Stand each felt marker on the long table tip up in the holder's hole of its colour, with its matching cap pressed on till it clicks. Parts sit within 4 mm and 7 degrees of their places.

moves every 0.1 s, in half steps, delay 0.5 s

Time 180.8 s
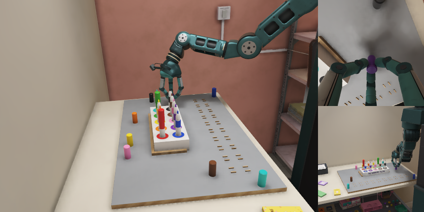C524 R506601511499600502585500553015t500486652i515509652m486508652e584551499

R504442387495490497500m529484479
R519460383494492495500
R529478381494494495500
R534492381494496493500
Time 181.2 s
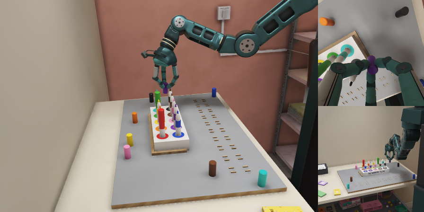C524 R499582494494600506578501563013t500488651i515508652m486508651e578546491

R533500387496496494500
R525504408497496496500t500520488i469483477m529485479
R518506433499496497500i469483477m529485479
R509504467i469483477m529485479
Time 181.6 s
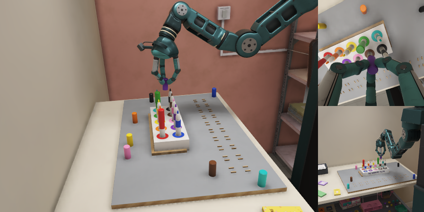C524 R503573468497600502574501568013t500488651i515508652m486508651e576546479

R502502490i469483476m529485478
Ri469483476m529485478
Ri469484476m529485478
Ri469484476m529485479
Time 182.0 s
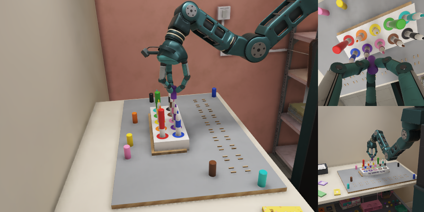C524 R508573447500600500572500570013t500488651i515508652m486508651e578547469

Ri469484477m529486479
R500504500503498499500i470484477m529486479
R500512500507498499500i469484477m529486479
R499522497510500498500i469484477m529486479
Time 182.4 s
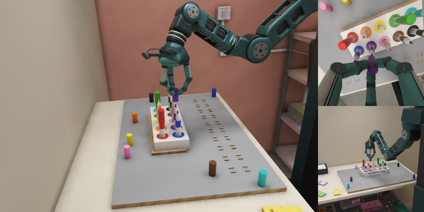C524 R509574446500600500572500570013t500488651i515508652m487508651e578547469

R499530497i469484477m530486479
R500534500i469484477m530486479
R502536501t500519489i469484477m530486479
R500536500i469484477m530486479
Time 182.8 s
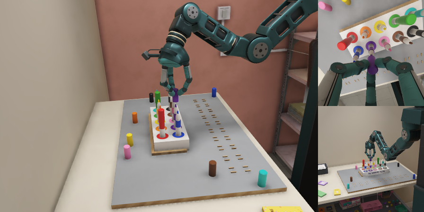C524 R509575446501600503571498570013t500488651i515508652m486508651e578547468

R501536498i469484477m530486479
R501534498i469484477m530486479
R502534501i469485477m530487479
R504538502t500521487i471483478
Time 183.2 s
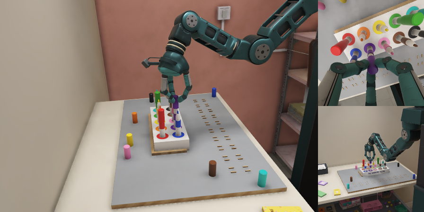C524 R509582446502600505571495570013t500488651i515508652m487508651e580549468

hold
R502528501
R502512501
R502498501
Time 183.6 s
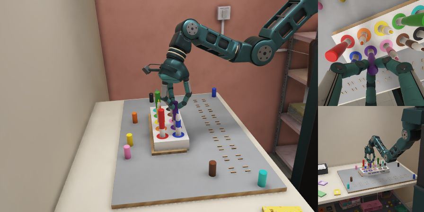C524 R508586446500600505571497570013t500488651i515508651m487508651e581549468

R502486501
R502482501
hold
hold
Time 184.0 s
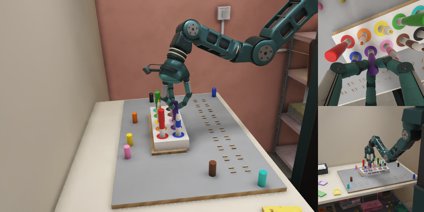C524 R508586446500600505571496570013t500488650i515509651m487508650e581550468

hold
hold
R500504500t500511494i484491491m515491491
R500508500t500501500i499500500m501500500
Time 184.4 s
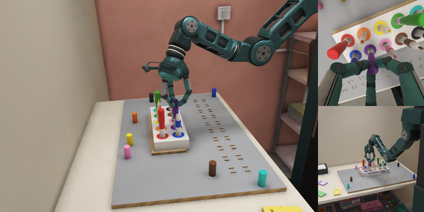C524 R509584446501600505571495570013t500488650i515509651m487508651e581549468

R500510500t500499500i501500500m499500500
R500508500t500499500i501501500m499501500
Rt500498499i501501499m499501499
R500496500t500498499i502501499m499501499
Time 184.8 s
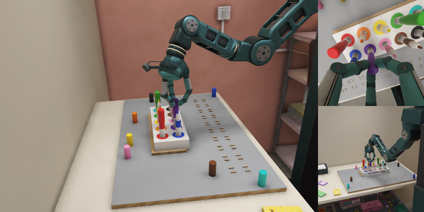C524 R509584446501600505571495570013t500488651i515509651m487508651e581549468

R500486500t500492500i505503500m495503500
R505474498t500492501m495503501
R529468485504496500500i502501501
R555470468508492502500t500497501
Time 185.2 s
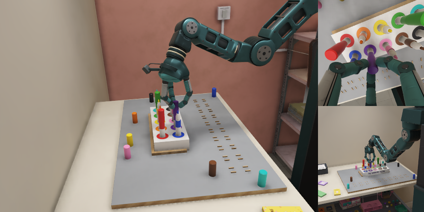C524 R509585446502600505571495570019t500485651i517510652m484509651e581549468

R577482443509486500500
R589494422506482496500t500499501
R588514411503478495500
R582532404499476493500
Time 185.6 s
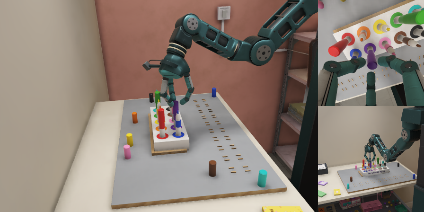C524 R511580444501600506570495571030t500477651i522512652m480512652e581549467

R577542401496476494500
R574546402495476496500
R573548401494476499500
R571550401491476500500
